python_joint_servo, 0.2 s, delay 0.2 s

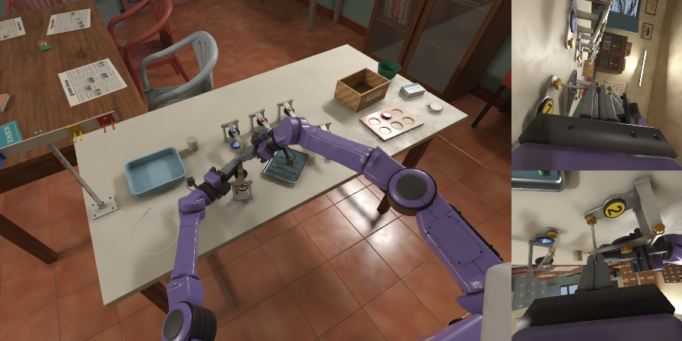R joints 101 8 61 37 139 50 119, 765 -17 110, 45 62 -65, -82 58 -1, 5. L joints 66 12 120 36 141 48 -22, 766 16 85, 50 -87 1, -1 1 100, 6. Torso joints 616. Camera 166 177 786, 60 -23 -77, -41 -91 -4
right.servo_j([1.759, 0.140, 1.072, 0.646, 2.429, 0.865, 2.083])
right.gripper.move(0.005)
left.servo_j([1.157, 0.206, 2.100, 0.620, 2.466, 0.842, -0.378])
left.gripper.move(0.006)
torso.move(0.616)

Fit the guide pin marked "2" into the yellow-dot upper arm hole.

right.servo_j([1.750, 0.139, 1.075, 0.644, 2.430, 0.859, 2.079])
right.gripper.move(0.000)
left.servo_j([1.158, 0.203, 2.102, 0.615, 2.466, 0.847, -0.383])
left.gripper.move(0.000)
